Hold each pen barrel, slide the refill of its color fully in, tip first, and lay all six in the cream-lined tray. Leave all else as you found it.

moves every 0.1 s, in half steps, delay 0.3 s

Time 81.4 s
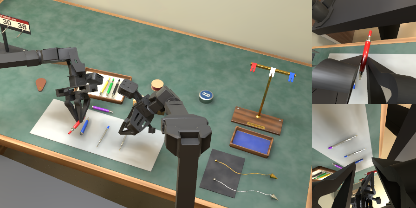C545 R491781497444583502487493401033 L456783506511573432423550540009

R532500527525382471500 L418474520530558527500
R532500527519384471500 L423460524535560522500
R532500527513390472500 L432462532538560516500
R529500525508398473500 L442466537539560508500
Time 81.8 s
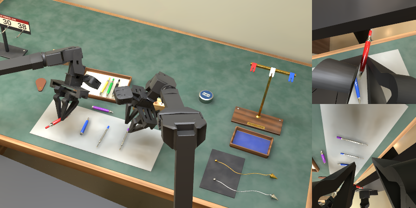C545 R496782500462591486550507414033 L441783508477580445433528568009

R523496522503418478500 L456462546536564502500
R517494519502438484500 L469456554531570495500
R510490516502464490500 L483470558520576499500
R504490513503482494500 L492484562512580502500
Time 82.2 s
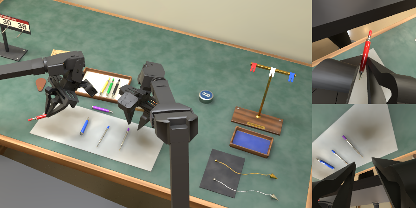C545 R501784503487596475589501455033 L431785513453583471458507590009

L504486563508580503500
R497488508 L512494567505580505500
L518498568505582505500
L526496567506582503500
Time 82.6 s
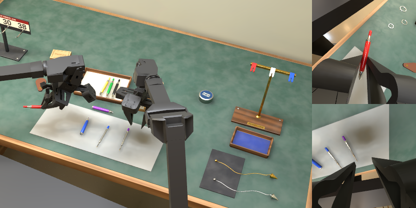C545 R503784505495596473595496469033 L428785523445584499500501600009

L542494567509582497500
L554490567509580493500
L570470570512580488500
L580454569515580482500
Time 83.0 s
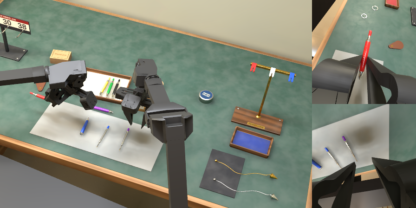C545 R503784505496596473595496470033 L431787533448582525543501590009

L587450568516578478500
L589450566514578476500
L593440563510576473500
L595438563509576471500
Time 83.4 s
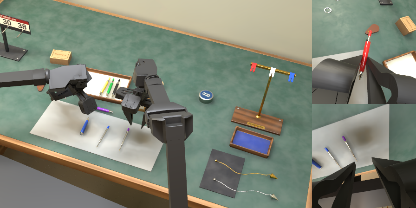C545 R503784505496596473595496470033 L441789544466582547577496563009

L593436563507576471500
L593436565505576470500
L589450565502574474500
L585470564500568476500
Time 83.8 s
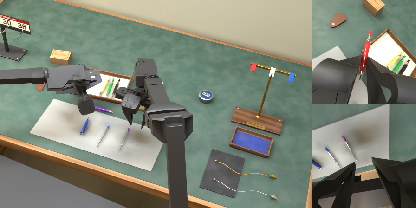C545 R503784505496596473595496470033 L454790552496582557596488525009

L572484558499556478500
L557500547501542482500
L533520534500524490500
L517518521
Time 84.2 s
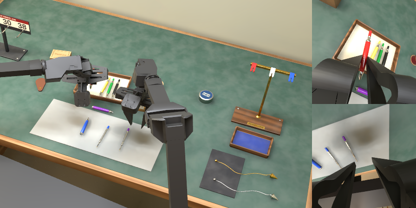C545 R503784505496596473595496470033 L467789561525582552597479487009

L508506511
hold
hold
hold
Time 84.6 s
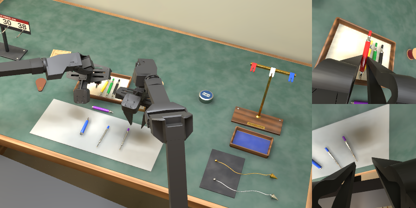C545 R503784505496596473595496470033 L470794565532582548594476477009

L502492502500500498500
L502500500496502497500
L500510500494502497500
L498518502492502499500
L497520504
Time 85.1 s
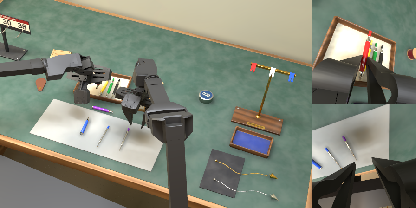C545 R503784505496596473595496470033 L470795565533582548594476477009

L499518504494500497500
L501512506
L501504506501498496500
L503488509
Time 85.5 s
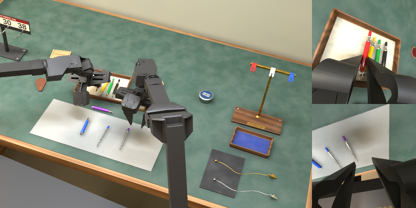C545 R503784505496596473595496470033 L469799564533584544594475477009

L507472509503500494510
L507470507503500494508
hold
hold
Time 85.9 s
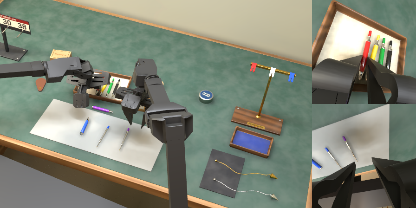C545 R503784505496596473595496470033 L469802565533584544594475477009

hold
hold
L505468507
L505448505
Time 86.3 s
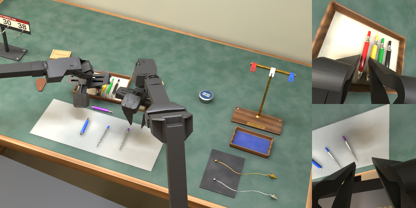C545 R503784505496596474595496470033 L469801565533584544594475477017

L504424501501498492500
L498402500498492490500
L493384495490480484500
L488376488480460475500
L479380479466438468517
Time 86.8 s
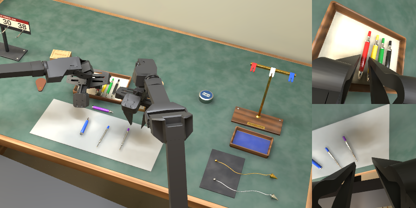C545 R503784505496596474595496470033 L469801564532584543594475478017

L470396469455420465500
L463408462449406464500
L460414459447400465500
R495488505 L460418459446396467500
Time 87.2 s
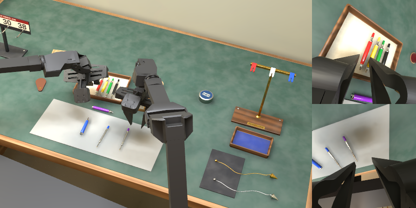C545 R503784505496596474595496470033 L465795561529588538594467504034

R480490513 L458422459448394472500
R458496526 L456424459449392476500
R422504547504500503500 L456426457450390480500
R393514560 L458428457452390482500
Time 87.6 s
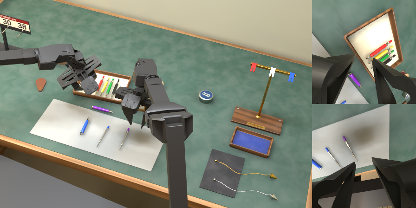C545 R503784505496596474595496470033 L458792554523594525570466563034

R383522565 L458430455453390487500
R388526559 L458430455455392491500
R414528543 L456430455454392495500
R443528526504500503500 L459430453456390499500
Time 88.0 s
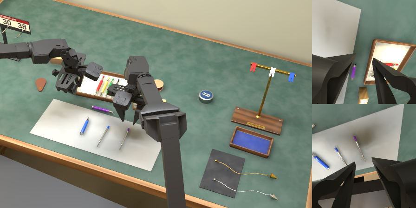C545 R492786512495596474595496469033 L451790546518598510516487598034

R469516515 L458430455455388503500
L458432455456388509500
L458434457457392514500
L460438459461398516500
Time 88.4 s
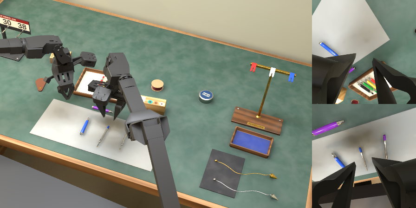C545 R479793518495596474595497470033 L444788538514599494456511589034

L467442466470418513500
L475444476478438509500
L486448486488462502500
hold
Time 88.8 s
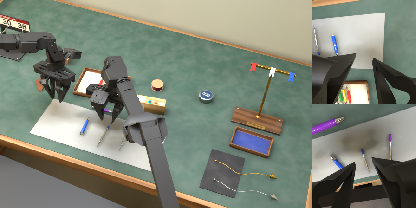C545 R479794518495596473595496469033 L437786531510597478412519544034

hold
hold
R495490509508500501486
R496496512508498501500
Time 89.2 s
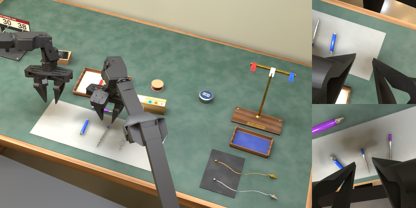C545 R479794518495596474595496469033 L434785528509596472404515523034

R498508512
R503522509502498500500
R503536505
R506542501498500500500
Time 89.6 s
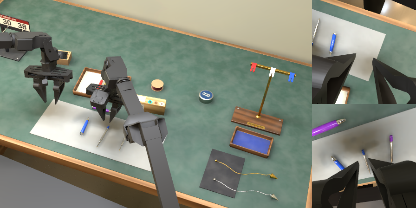C545 R479795519495597475595497469019 L434785528509595472404515522034

R504530501
R504520501
R502508500500500500500
R502500502
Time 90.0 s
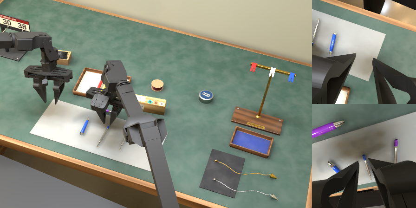C545 R479801519495597475595497470019 L434785528509595471404515522034

R501490506502500500500
R501482508504500501480
R501480508
R501480508506500501500
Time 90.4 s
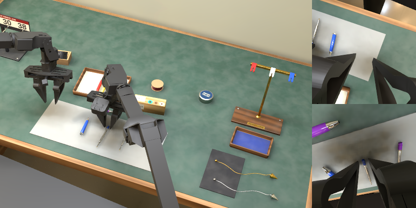C545 R479803519496596474595496470019 L434785528509595471404515522034

hold
hold
R499480508
R499476508
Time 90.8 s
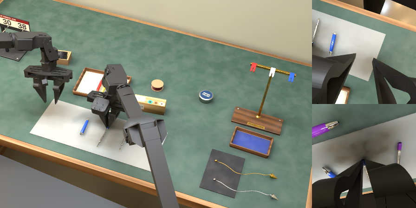C545 R479803519496596474595496470004 L434785528509595471404515522034

R496454512508500503500
R496430514509502505500
R497410508509512505500
R502396502511526506500 L508456503
R508386489514550504500 L523470497503500492500
R514392476513574506500 L546486491503500494500
R520406465511594508500 L583498476
R522420461509608509500 L609518460
